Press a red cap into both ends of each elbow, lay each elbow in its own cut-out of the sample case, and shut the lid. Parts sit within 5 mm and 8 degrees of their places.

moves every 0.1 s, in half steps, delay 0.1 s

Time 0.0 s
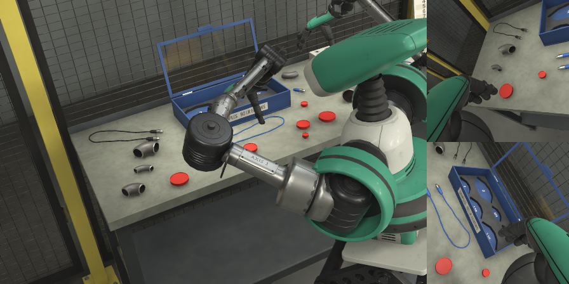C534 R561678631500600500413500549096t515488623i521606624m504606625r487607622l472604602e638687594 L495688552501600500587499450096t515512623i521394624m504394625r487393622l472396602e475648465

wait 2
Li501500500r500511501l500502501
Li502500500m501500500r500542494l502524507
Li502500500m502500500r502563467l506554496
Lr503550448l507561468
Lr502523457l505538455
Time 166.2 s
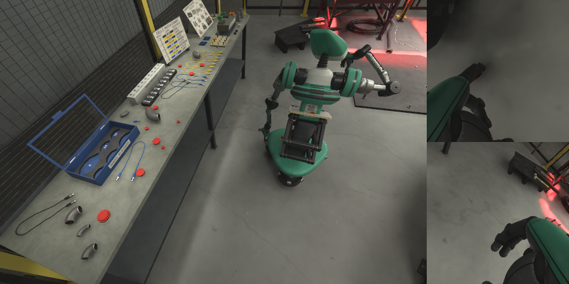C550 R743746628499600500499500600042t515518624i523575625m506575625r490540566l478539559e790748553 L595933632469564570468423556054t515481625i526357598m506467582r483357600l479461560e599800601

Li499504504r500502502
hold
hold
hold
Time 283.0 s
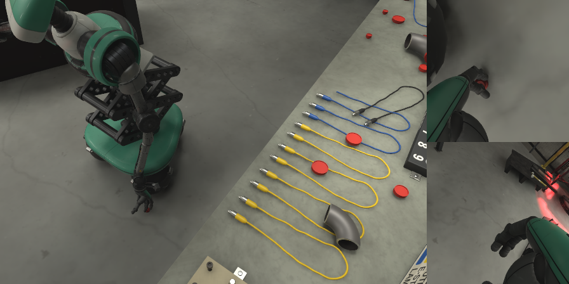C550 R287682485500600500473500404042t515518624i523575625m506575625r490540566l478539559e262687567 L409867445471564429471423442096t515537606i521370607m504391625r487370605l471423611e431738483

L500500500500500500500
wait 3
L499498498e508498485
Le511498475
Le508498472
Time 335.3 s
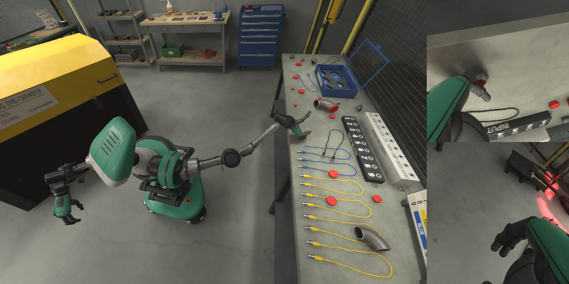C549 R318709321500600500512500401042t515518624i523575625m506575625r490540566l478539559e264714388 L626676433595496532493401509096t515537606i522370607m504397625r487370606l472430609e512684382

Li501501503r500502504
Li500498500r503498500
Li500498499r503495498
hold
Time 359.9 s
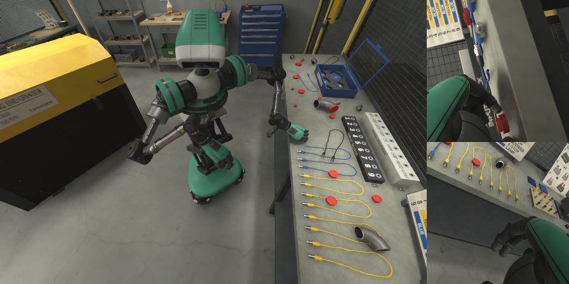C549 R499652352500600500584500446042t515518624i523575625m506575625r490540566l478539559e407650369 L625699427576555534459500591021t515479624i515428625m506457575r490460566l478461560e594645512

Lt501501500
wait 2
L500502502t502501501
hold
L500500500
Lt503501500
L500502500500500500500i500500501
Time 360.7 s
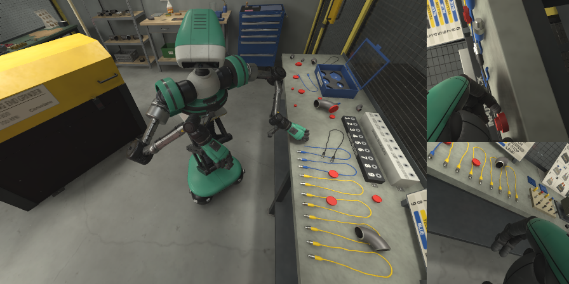C549 R499652352500600500584500446042t515518624i523575625m506575625r490540566l478539559e407650369 L625699427576555534459500591022t514479625i515427625m506457575r490460566l478461560e594645512

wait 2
Lt502497500i500504500
Lt501495500i500508499
Li500508499
Lt501495500i501508500
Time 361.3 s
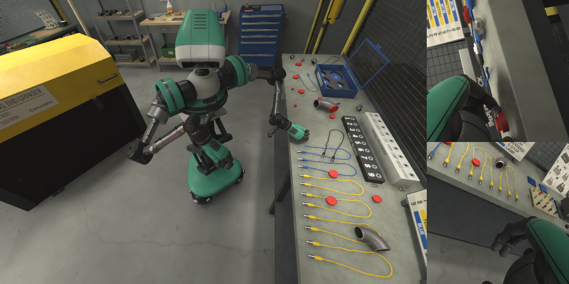C549 R499652352500600500584500446042t515518624i523575625m506575625r490540566l478539559e408650369 L625699427577555534459500591018t514477624i515431626m506457575r490460566l478461560e594645512

Lt501495500i501506500
Lt501495500i501506500
Lt501500500
Lt501496499i501508498m500500499r500500499l501500499
Lt502491497i502512496m500500497r500500497l501500497
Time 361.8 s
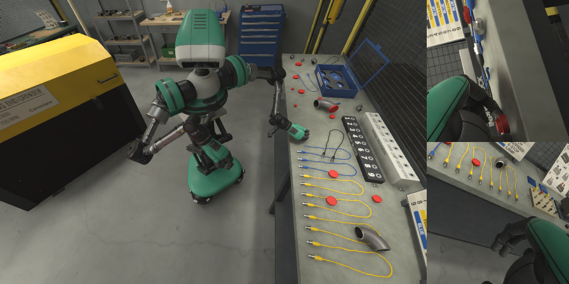C549 R499652352500600500584500446042t515518624i523575625m506575625r490540566l478539559e407650369 L625699427577555534460501591013t514474625i515435626m506457575r490460566l478461560e594645512

Lt502489497i502512496
Lt502488498i502512497m500500497r500500497l501500497
Li502511497m500500497r500500497l501500498
Lt502489498m500500497r500500497l501500498
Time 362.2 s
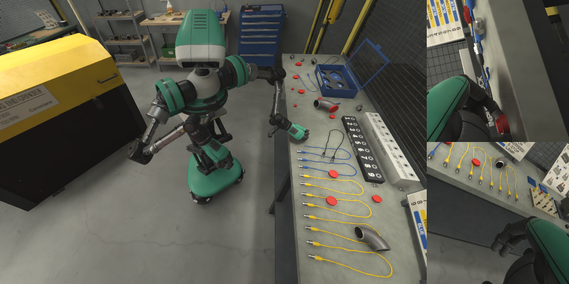C549 R499652352500600500584500446042t515518624i523575625m506575625r490540566l478539559e408650369 L625699427577555534459501591011t514473624i515437626m506457571r490460563l479461556e594645512

Lm500500497r500500497l500500498
hold
Lm500500497r500499497l500500498
hold
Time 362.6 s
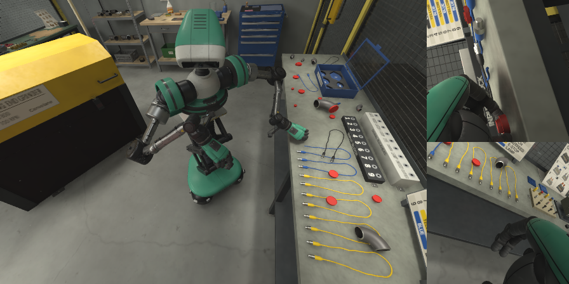C549 R499652352500600500584500446042t515518624i523575625m506575625r490540566l478539559e408650369 L625699427577554534459501591011t514473625i515437626m506456568r490460560l479461554e594645512

Lm500500497r500499498l500499498
Le496508502
Lm500499498r499499499l500499499e492520505
Le487528509
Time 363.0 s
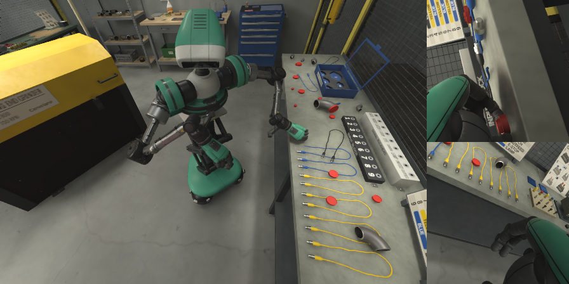C549 R499652352500600500584500446042t515518624i523575625m506575625r490540566l478539559e407650369 L625699427577555534459501591011t515473625i515437626m506456565r490459557l479460552e593646513

Le485532509
Lm500499499r500499499l500499499e483532511
Le479538511
L498504500e475542510
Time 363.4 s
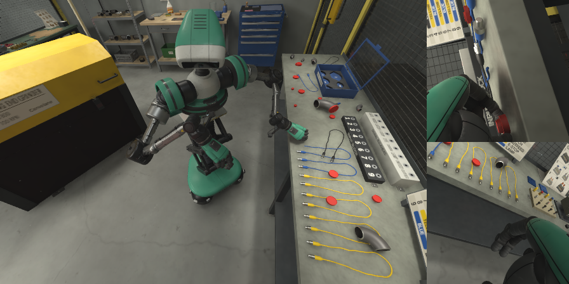C549 R499652352500600500584500446042t515518624i523575625m506575625r490540566l478539559e408650368 L625699427577555534459501591012t514473625i515437626m506455564r490458557l478459551e591651515

Le471546508
Le467550508
L498504502e461554507
L498500502e470542504
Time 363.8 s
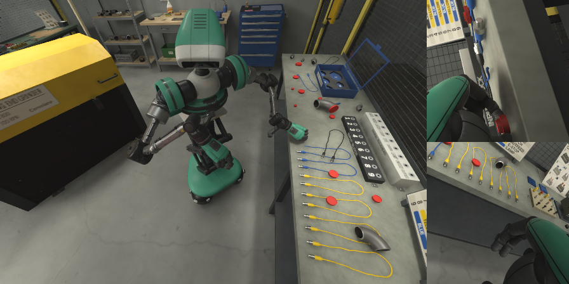C549 R499652352500600500584500446042t515518624i523575625m506575625r490540566l478539559e407650369 L625699427577555534459501591012t514473625i515437626m506455563r490458556l478458551e585660517

L498494502e486518501
L500480502498500504500
L504466502493498510500t501492498i501508498r500499500
L512466507485494519500t500495499i500505499m500501502r500500501l501500502
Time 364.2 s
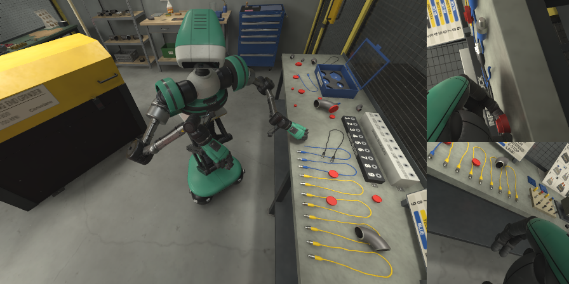C549 R499652351500600500584500446042t515518624i523575625m506575625r490540566l478539559e408650369 L625696427576557533459501591012t515473625i516437626m506455563r490458556l478458551e582664518

L519474509476492530500m500501503r500500502l501501502
L525482512469490538500m500501503r500501503l501501503
L527488512465490542500m500500502
L527492512463488544500
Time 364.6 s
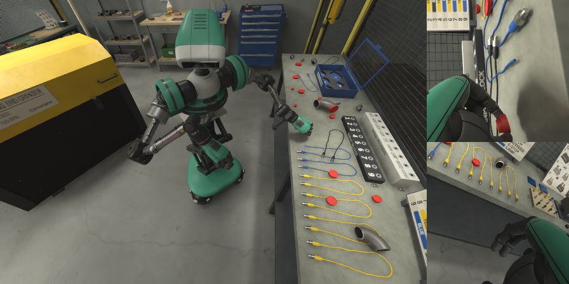C549 R499652352500600500584500446042t515518624i523575625m506575625r490540566l478539559e408650369 L629692429558578525453507588012t515473625i515436626m506456566r490458559l479459553e582659524

L529494514463488544500
L529494516463488544500
L529496516465490544500t500494498i501507498m500500501r500500501
L529498516465490544500
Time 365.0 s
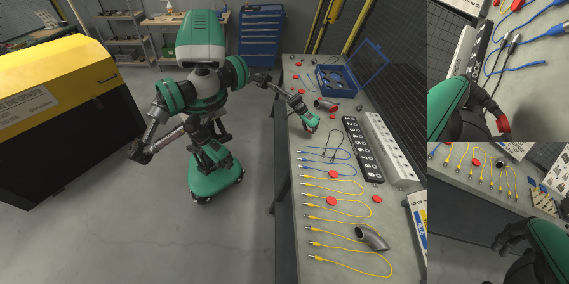C549 R499652352500600500584500446042t515518624i523575625m506575625r490540566l478539559e407650369 L633691431532595508443512581012t515473625i515436626m506456566r490458559l479460554e579661527

L529498514463488544500
L527498514463488544500t501494499i501506499
L527500516465490544500
L527502516465490544500
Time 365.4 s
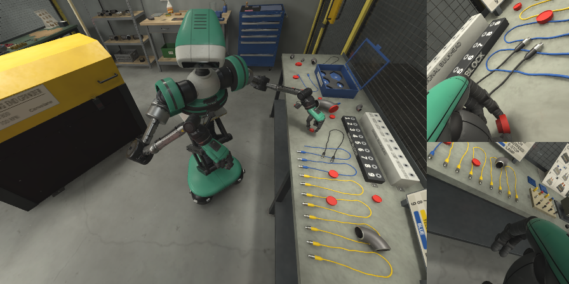C549 R499652352500600500584500446042t515518624i523575625m506575625r490540566l478539559e407650369 L638691433500599483433513573012t514474624i515437626m507456567r490458560l479460554e576666526

L527502514463488544500
L527502514463488544500
L525504514465490544500
L521512511469490538500
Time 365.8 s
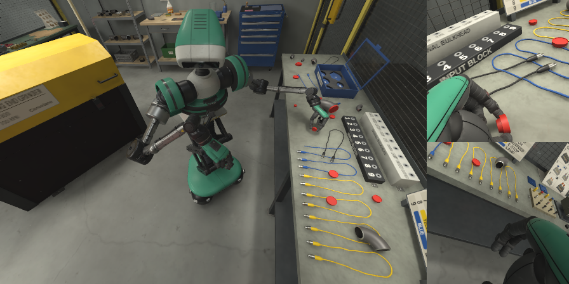C549 R499652352500600500584500446042t515518624i523575625m506575625r490540566l478539559e408650369 L644691435468583454423506563012t515473624i515437626m507456567r490458560l479460554e575671521

L517522509476492528500
L512524507485494519500
L504518502
L500512500
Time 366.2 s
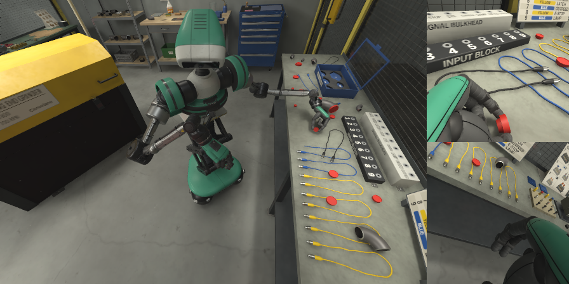C549 R499652352500600500584500446042t515518624i523575625m506575625r490540566l478539559e408650369 L647694436456567440419500559012t515473624i515437626m507456567r490458560l479460554e574674517

L500504500500500500500
hold
hold
L500502502
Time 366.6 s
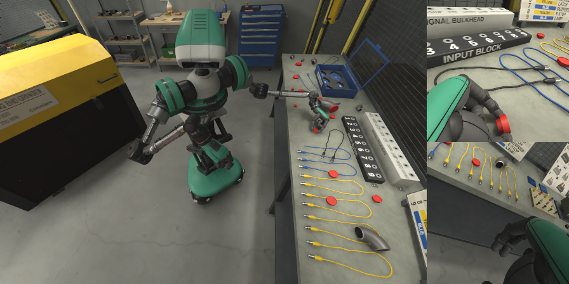C549 R499652352500600500584500446042t515518624i523575625m506575625r490540566l478539559e408650369 L647695436456567440419500559012t515473624i515437626m507456567r490458560l479460554e574674517

L500504502
L500506500
L500508500
L500508500
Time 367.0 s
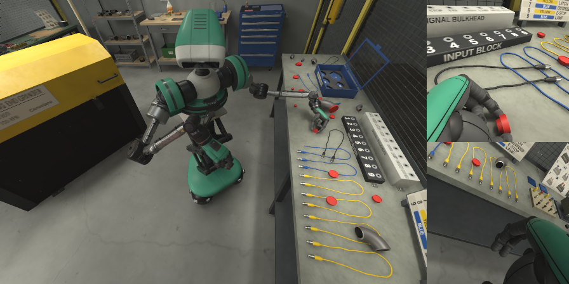C549 R499652352500600500584500446042t515518624i523575625m506575625r490540566l478539559e408650369 L647697437456567440419500559012t515473624i515437626m507456567r490458560l479460554e574674516

hold
hold
Lt499496499i500505499
Lt500499500i500502500
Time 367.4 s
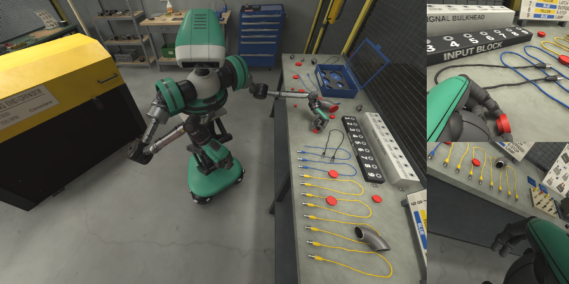C549 R499652352500600500584500446042t515518624i523575625m506575625r490540566l478539559e408650369 L647697437456567440419500559012t515474624i515437626m507456567r490458560l479460554e574674516

Lt500501500i500499500
Lt500502500i500499500
Lt500502500i500498500
Lt500502500i500497500
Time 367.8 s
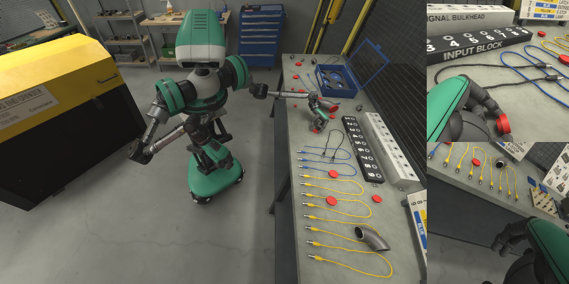C549 R499652352500600500584500446042t515518624i523575625m506575625r490540566l478539559e408650369 L647697437456567440419500559015t515475624i515435626m507456567r490458560l479460554e574674516

Lt500506500i500492499m500500501r500500501l500500501
L500500500t500510500i500488499m500501503r500500502
Li500491499m500501505l500500503
Lt500507500m500500505r500500502
